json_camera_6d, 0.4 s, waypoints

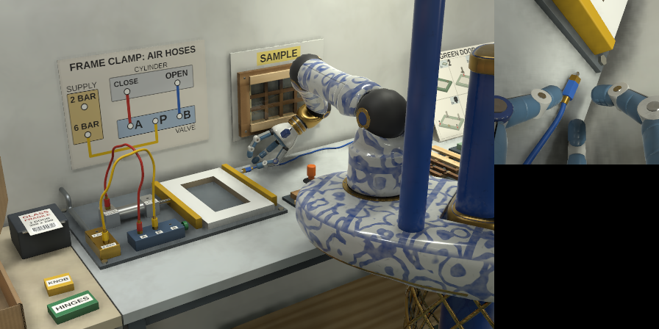R 27 -15 1992, -77 64 1, -54 -65 54, 32, tips 0 -24 146, 21 12 146, -21 12 147. Base. Camera 1587, -2 -92 -38
{"arm": {"position": [0.027, -0.015, 1.992], "rotation": [-0.348, -0.410, -0.843, -0.536, -0.651, 0.538], "gripper": 0.032, "thumb": [0.000, -0.024, 0.146], "index": [0.021, 0.012, 0.146], "middle": [-0.021, 0.012, 0.147]}, "base": [0.000, 0.000, 0.000]}

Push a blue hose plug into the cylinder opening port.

{"arm": {"position": [0.015, 0.001, 1.996], "rotation": [-0.320, -0.405, -0.856, -0.568, -0.641, 0.516], "gripper": 0.019, "thumb": [0.000, -0.018, 0.146], "index": [0.015, 0.009, 0.145], "middle": [-0.015, 0.009, 0.146]}, "base": [0.000, 0.000, 0.000]}
